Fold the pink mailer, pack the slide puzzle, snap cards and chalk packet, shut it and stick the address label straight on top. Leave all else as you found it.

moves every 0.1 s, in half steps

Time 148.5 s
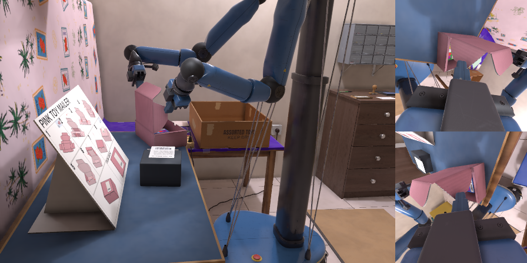C518 R439576601528572436472570566000e502531647 L472576540463572559462430560000e563553540

R485496504 L495496483
hold
hold
hold
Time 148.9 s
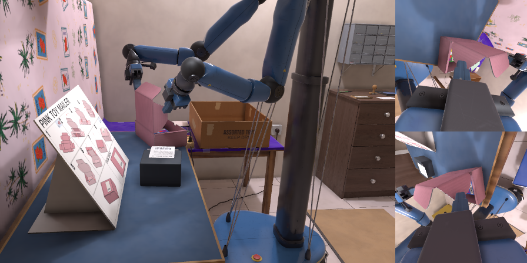C518 R437575602526572436473570567000e501530647 L471575538461571558460430559000e563553539

hold
L500500502
hold
hold
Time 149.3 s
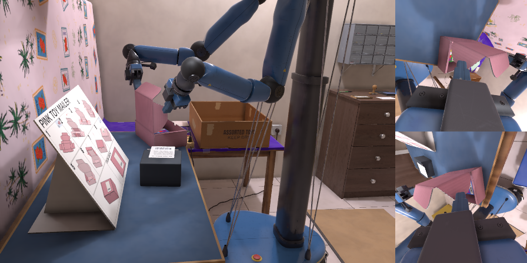C518 R437575602526572436473569567000e502530647 L471575538461572558460430559000e563553539

hold
R481498469500496500500 L472498500
R467498440500492500500 L443498501
R479498440 L447500514
